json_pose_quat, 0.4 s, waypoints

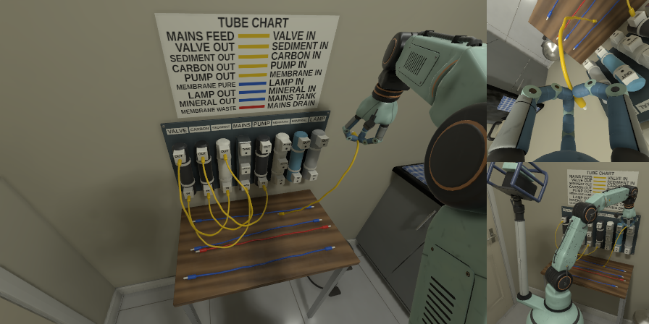R 506 -237 1262, 18 -6 -98, 96 24 16, 0, tips 0 0 132, 11 10 132, -7 6 132. Base. Head -8 36. Camera 59 198 1547, 80 -11 -59, -14 -99 0
{"arm": {"position": [0.506, -0.237, 1.262], "rotation": [0.092, 0.615, 0.782, 0.031], "gripper": 0.000, "thumb": [0.000, 0.000, 0.132], "index": [0.011, 0.010, 0.132], "middle": [-0.007, 0.006, 0.132]}, "base": [0.000, 0.000, 0.000], "head": [-0.142, 0.628]}

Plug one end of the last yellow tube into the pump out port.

{"arm": {"position": [0.512, -0.207, 1.322], "rotation": [0.085, 0.525, 0.845, 0.043], "gripper": 0.033, "thumb": [0.000, 0.026, 0.102], "index": [-0.021, -0.013, 0.089], "middle": [0.021, -0.012, 0.092]}, "head": [-0.140, 0.629]}
